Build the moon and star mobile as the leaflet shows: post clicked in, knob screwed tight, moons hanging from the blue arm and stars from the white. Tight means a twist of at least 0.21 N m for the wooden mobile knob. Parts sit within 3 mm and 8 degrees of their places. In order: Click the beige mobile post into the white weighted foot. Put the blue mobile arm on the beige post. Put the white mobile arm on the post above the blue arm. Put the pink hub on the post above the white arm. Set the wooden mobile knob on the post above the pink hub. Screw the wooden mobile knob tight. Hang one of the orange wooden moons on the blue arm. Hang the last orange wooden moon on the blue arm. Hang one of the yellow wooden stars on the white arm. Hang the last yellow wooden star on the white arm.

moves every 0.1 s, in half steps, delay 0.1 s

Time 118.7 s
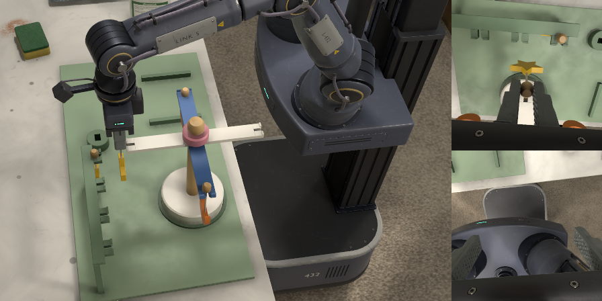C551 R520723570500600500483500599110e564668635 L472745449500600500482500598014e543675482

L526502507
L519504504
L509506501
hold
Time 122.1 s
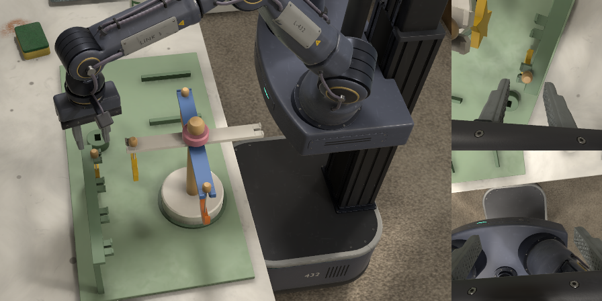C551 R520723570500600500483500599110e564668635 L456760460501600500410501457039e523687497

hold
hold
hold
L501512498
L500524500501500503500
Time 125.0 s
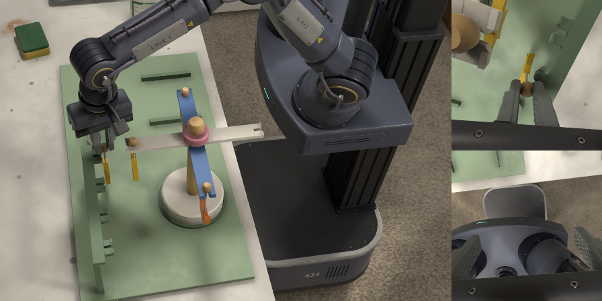C551 R520723570500600500483500599110e564668635 L462764463499600500410500456014e528683499

L535424551
L538414560
L540412561e559462531
L542414558
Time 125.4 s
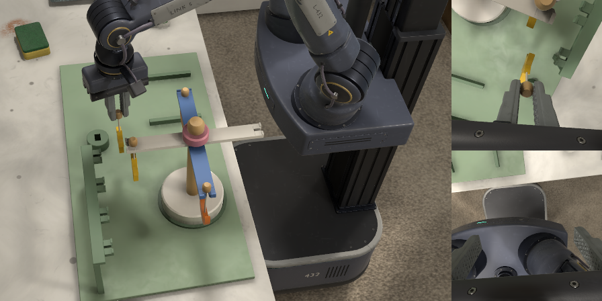C551 R520723570500600500483500599110e564668635 L469747474499600500410499456014e540674505

L547414558
L552420557
L558422556
L567426552
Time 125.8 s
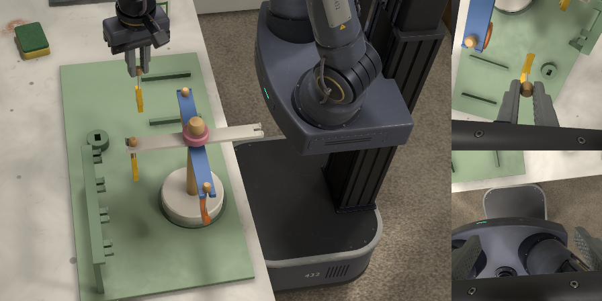C551 R520723570500600500483500599110e564668635 L480730487499600500410499456014e556667508

L575438545
L591450538
L600466527
L597488509
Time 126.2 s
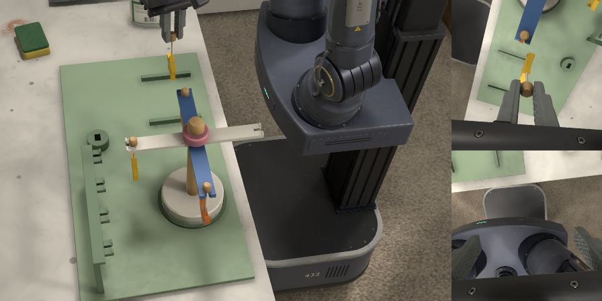C551 R520723570500600500483500599110e564668634 L498719495499600500410499456014e577662500

L588504497e577516371
L582514491e550542323
L575522484499502497500e521564317
L570526477e511576341
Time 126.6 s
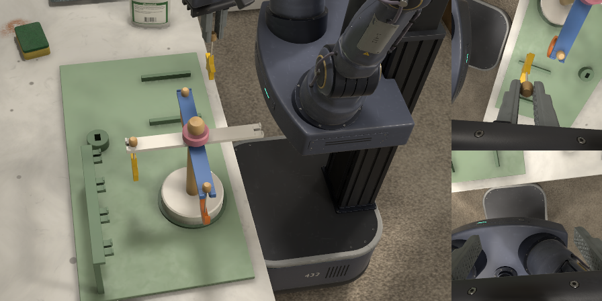C551 R520723570500600500483500599110e564668635 L515722494500600500410500456014e589670467

L570532472500500500500e516578377
L578540460e542574406
L579548447e568564438
L571552433e584554464
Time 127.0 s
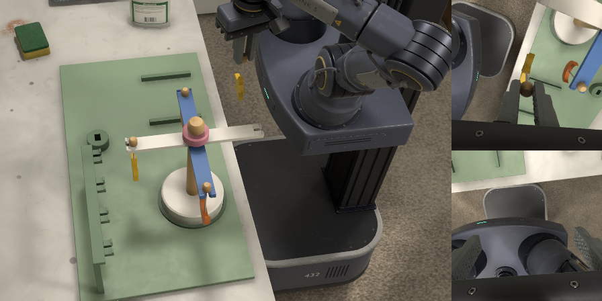C551 R520723570500600500483500599110e564668635 L531731485499600500410499456014e597686445

L558552423e584548480
L544550415e578544491
L529544420e556540492
L517532436e534532490
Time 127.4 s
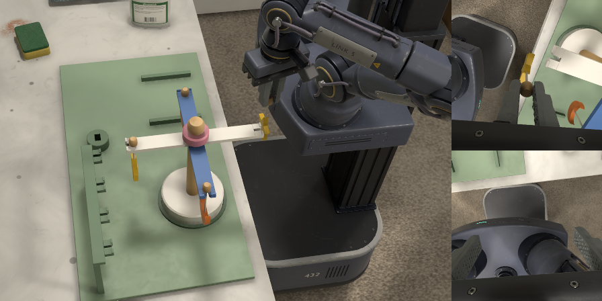C551 R520723570500600500483500599110e564669634 L541741468499600501410500456014e613697442

L510520457e517520491
L503510479
hold
hold
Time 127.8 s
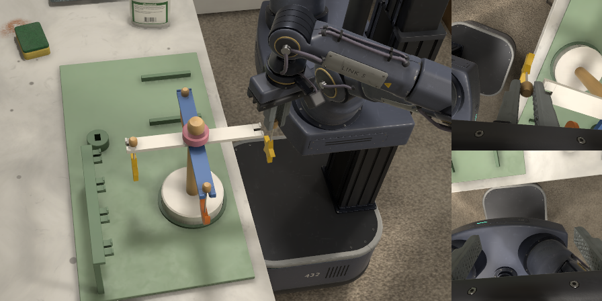C551 R520723570500600500483500599110e564668635 L542744462500600500410500456014e616699441

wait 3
L499498502
L498498503
hold
hold
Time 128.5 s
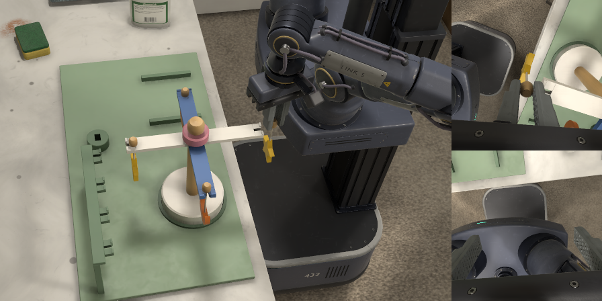C551 R520723570500600500483500599110e564668635 L541744462500600500410500456014e615699441

L502498501
hold
L493500500500502500500
L484504500
L478504498498502499500
L473502498498502499500e476486502
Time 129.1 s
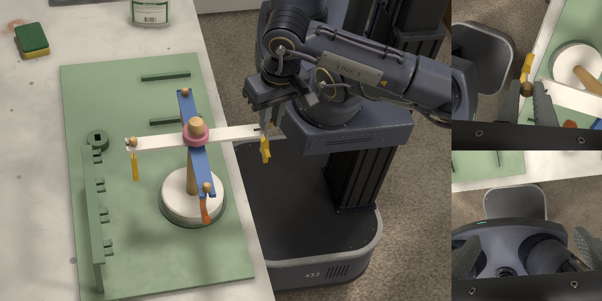C551 R520723570500600500483500599110e564668635 L538745462500600500410500457014e613697442

L473502498
L476502497
L485504498
L495506501
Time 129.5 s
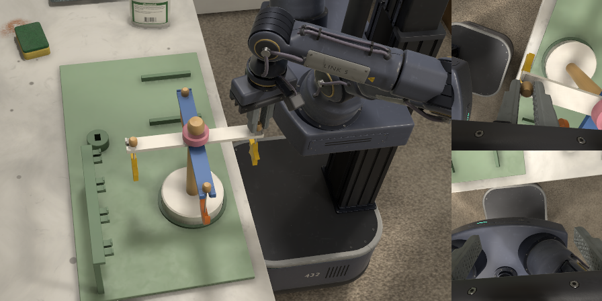C551 R520723570500600500483500599110e564669635 L533746461500600500409500458014e609694442

hold
L502500501
hold
hold
L502500501500500500525
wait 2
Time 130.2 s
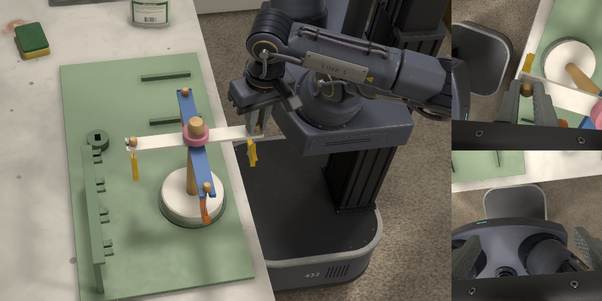C551 R520723570500600500483500599110e564669634 L533746461500600500409500458014e609694442

hold
hold
hold
L501494503
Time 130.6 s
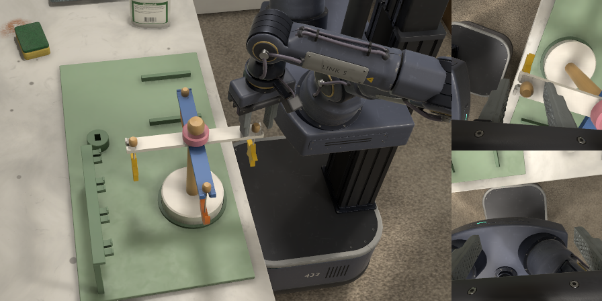C551 R520723570500600500483500599110e564669634 L533746461500600500409500458039e609694442

L501484503
L503470502
L512456503e505502499
L521440503
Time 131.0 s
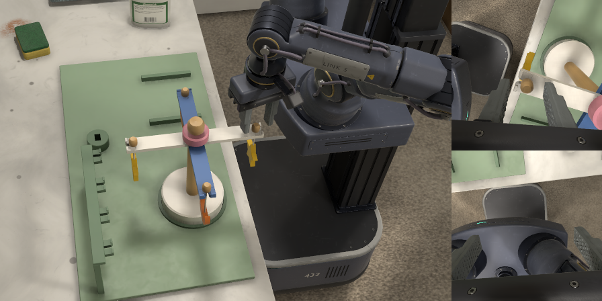C551 R520723570500600500483500599110e564668634 L534742461500600500409500458039e609693443

L529422506e520486521
L531420507e526470539
L525436505e520470540
L514462504e512480526
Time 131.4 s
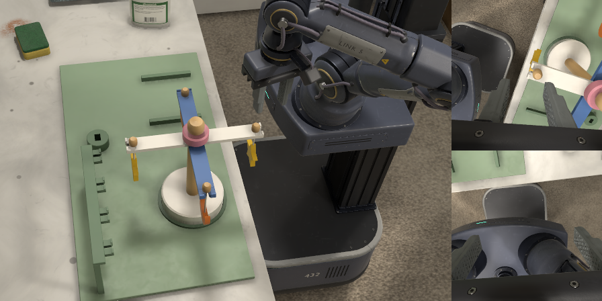C551 R520723570500600500483500599110e564668634 L540727462500600500410500457039e614689449

L507482504e504490512
Le502496504
hold
L500500500
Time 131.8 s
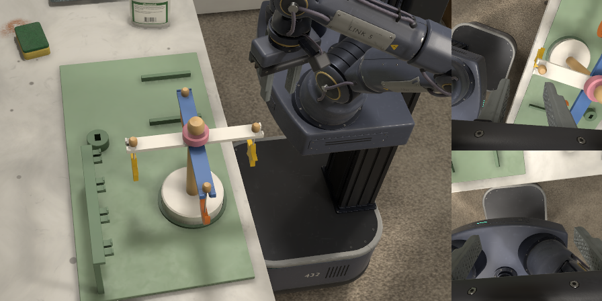C551 R520723570500600500483500599110e564668634 L541723463500600500409500458039e614688450

hold
hold
hold
hold
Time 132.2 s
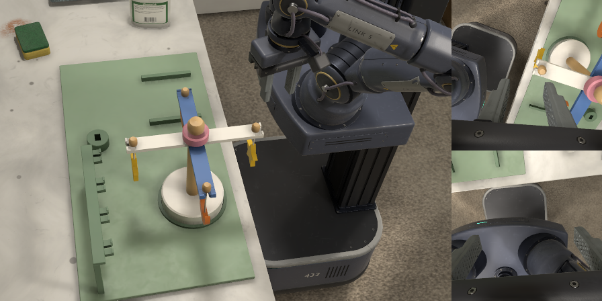C551 R520723570500600500483500599110e564668635 L541723462500600500409500458039e614688450

hold
hold
hold
hold
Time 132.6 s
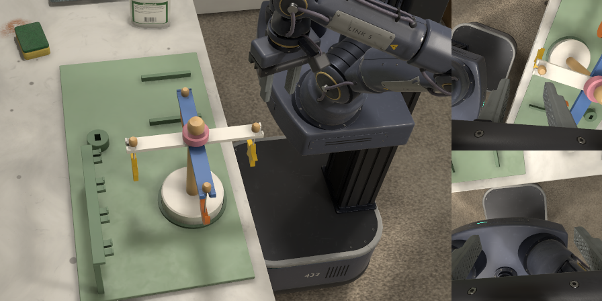C551 R520723570500600500483500599110e564668635 L541723462500600500409500458039e614688450

done
